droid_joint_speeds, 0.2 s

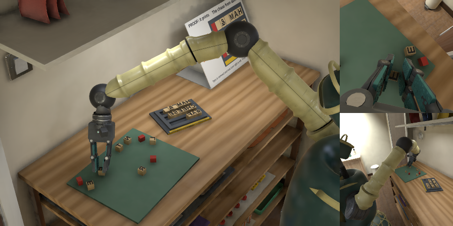R joints 131 0 38 77 3 -61 89, 780 182 54, -22 45 -87, 90 44 0, 21. Torso joints 367. Base. Camera -11 1078 1150, 41 -69 -60, -86 -51 0

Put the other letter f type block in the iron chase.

[0.10, 0.01, 0.01, -0.04, 0.03, -0.12, 0.03, 0.88, 0.000, 0.000, 0.000, 0.00]
